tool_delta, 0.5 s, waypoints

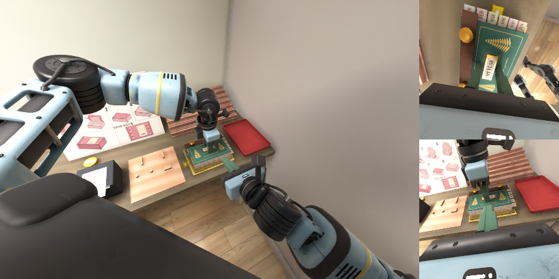R 55 387 261, -39 34 85, 91 -2 42, 0. L -7 444 372, 0 100 0, 40 0 -92, 31. Base. Head 22 47. Camera 515, 0 73 68, 100 0 0

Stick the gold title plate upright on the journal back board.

R501500499 L500500492500500500469 B500500500 E499500
